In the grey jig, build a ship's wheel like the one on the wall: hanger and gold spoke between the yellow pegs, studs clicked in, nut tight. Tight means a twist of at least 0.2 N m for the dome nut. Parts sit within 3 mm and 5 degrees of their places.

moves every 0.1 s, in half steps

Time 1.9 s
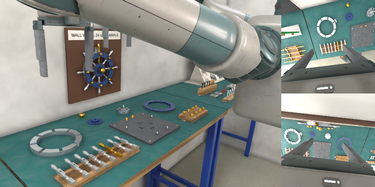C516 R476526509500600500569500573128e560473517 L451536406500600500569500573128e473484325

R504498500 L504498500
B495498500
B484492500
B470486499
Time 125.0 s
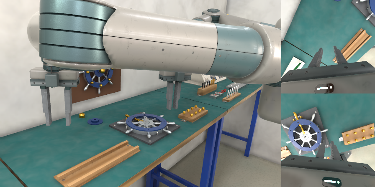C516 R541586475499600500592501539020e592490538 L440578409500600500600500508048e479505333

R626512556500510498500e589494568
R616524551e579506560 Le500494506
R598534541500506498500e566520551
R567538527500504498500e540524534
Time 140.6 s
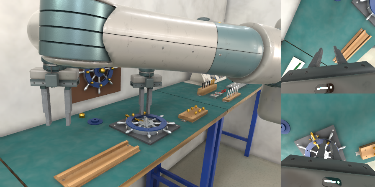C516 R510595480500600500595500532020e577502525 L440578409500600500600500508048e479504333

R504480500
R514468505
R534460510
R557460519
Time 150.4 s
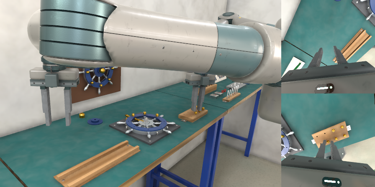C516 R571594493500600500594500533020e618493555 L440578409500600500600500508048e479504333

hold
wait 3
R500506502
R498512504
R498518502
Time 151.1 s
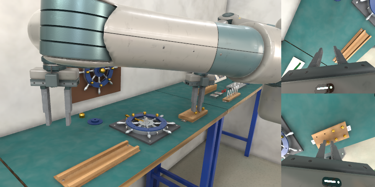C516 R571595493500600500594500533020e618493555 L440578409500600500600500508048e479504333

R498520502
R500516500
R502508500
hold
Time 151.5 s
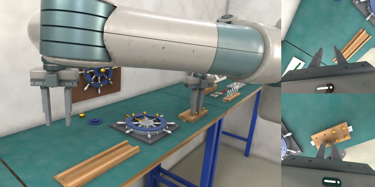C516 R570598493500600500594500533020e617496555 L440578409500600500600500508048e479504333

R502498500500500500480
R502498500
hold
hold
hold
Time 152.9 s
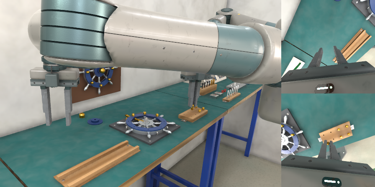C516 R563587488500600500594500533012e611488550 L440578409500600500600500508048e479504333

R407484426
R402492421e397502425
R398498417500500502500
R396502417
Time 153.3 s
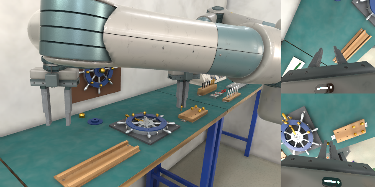C516 R547585476501600500594499533012e595487539 L440578409500600500600500508048e479504333

R402510421
R413518432
R440524451
R465526470
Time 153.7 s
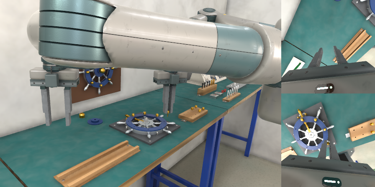C516 R532588465501600500594499533012e581492528 L440578409500600500600500508048e479504333

R485518487
hold
hold
hold
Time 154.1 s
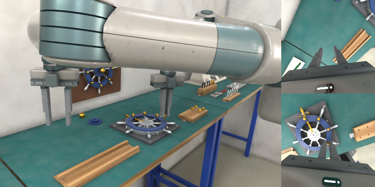C516 R530590463500600500594500533012e580494526 L440578409500600500600500507048e479504333

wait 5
R504500500
R504506500
R504510500
hold
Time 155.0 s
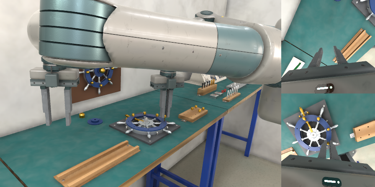C516 R530591463500600500594500533012e579494526 L440578409500600500600500508048e479504333

hold
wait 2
R502504500
R502510500
R502514500
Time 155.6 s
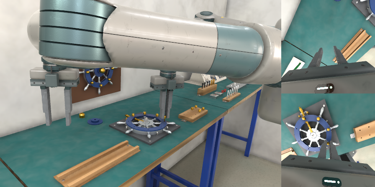C516 R530592463500600500594500533012e579495526 L440578409500600500600500508048e479504333

R504514500
R504510500
hold
hold
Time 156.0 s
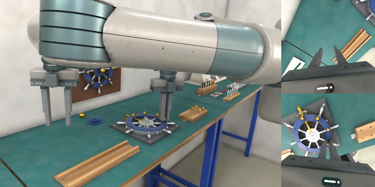C516 R530594463500600500594500533012e579497526 L440578409500600500600500508048e479504333

hold
R502498500
hold
R502498498502500500510
R502496498502500500508
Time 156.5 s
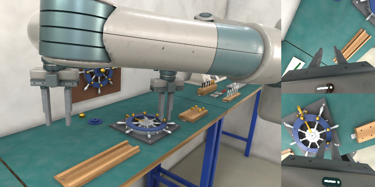C516 R530594463500600500594500533021e579497526 L440578409500600500600500508048e479504333

R502490500
R502478500
R512466509e514476511
R531458523e529468525
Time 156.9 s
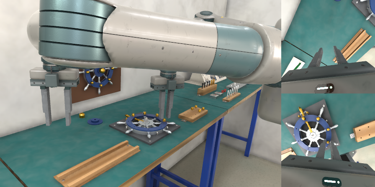C516 R530591463500600501594500533020e579495526 L440578409500600500600500508048e479504333

R554460541e546464542
R574468555e563472561
R589478570e577476572
R600486579e588484578
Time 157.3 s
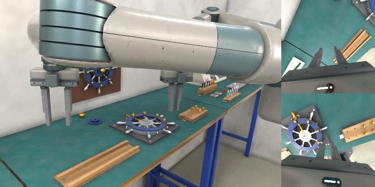C516 R542586472499600501594500533020e588489534 L440578409500600500600500508048e479504333

R608492585e600486581
R612496587e608494581
R616500589e618494580
R618506592e625502576
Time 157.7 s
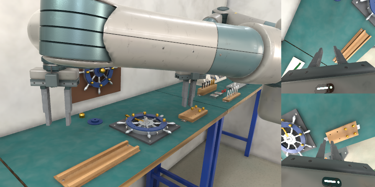C516 R560586486499600500594501533020e606487547 L440578409500600500600500508048e479504333

R612514587e623512570
R604526581e617522562
R583536562e592530548
R556540541e555530529
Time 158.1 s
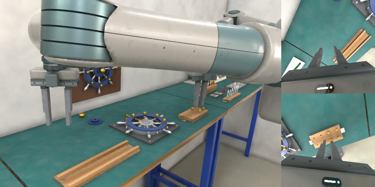C516 R575590499499600500594501533020e625490557 L440578409500600500600500508048e479504333

R529532519e523524515
R512520507e504516506
R504508502500500500500e500506502
hold
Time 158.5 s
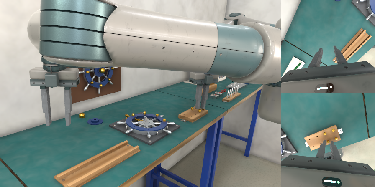C516 R577594500500600500594500533020e628493559 L440578409500600500600500508048e479504333

R504500500
hold
hold
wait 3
R500506500
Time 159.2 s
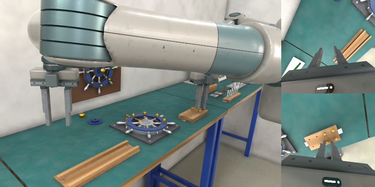C516 R577594500500600500594500533020e628493559 L440578409500600500600500508048e479504333

R500512500
R500518500
R500520502
R502514500
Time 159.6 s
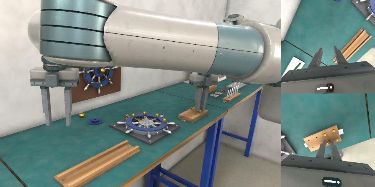C516 R577596500500600500594500533020e628494559 L440578409500600500600500508048e479504333

R502508500
hold
R502500500500500500480
hold
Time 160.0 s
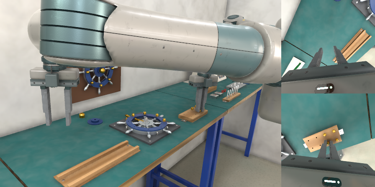C516 R577597500500600500594500533012e627495559 L440578409500600500600500508048e479504333

hold
hold
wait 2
R504486500
R502474500
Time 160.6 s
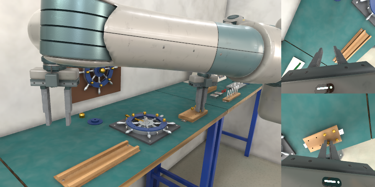C516 R577597500500600500594500533012e627495559 L440578409500600500600500508048e479504333

R498454494
R491442488
R475440471e471458479
R458444456e447456468
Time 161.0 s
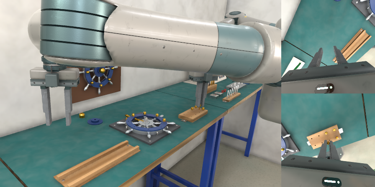C516 R575589499500600500594500533012e627490558 L440578409500600500600500508048e479504333

R441456439e420466456
R427466427e404476448
R420478416e393488441
R412486408e387496433
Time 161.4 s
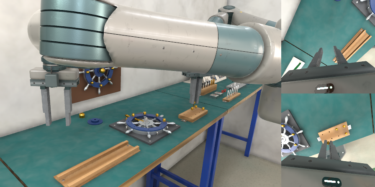C516 R564583488500600501594499533012e613485550 L440578409500600500600500508048e479504333

R408494404e385504427
R405498399e388508421
R405500399e392512415
R403500397e396514409
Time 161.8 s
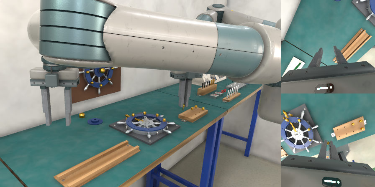C516 R549583473501600501594499533012e594485538 L440578409500600500600500508048e479504333

R403502399e402518405
R405508399e408522404
R412518408
R424528418
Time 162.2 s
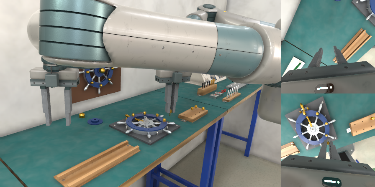C516 R533584457501600500594499533012e578488522 L440578409500600500600500508048e479504333

R447534443
R470532467
R489524487
hold
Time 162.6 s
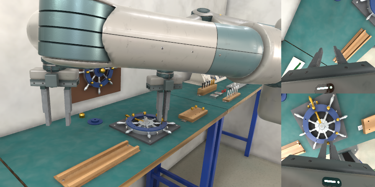C516 R525589449500600500594500533012e572493515 L440578409500600500600500508048e479504333

hold
hold
hold
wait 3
R504502498
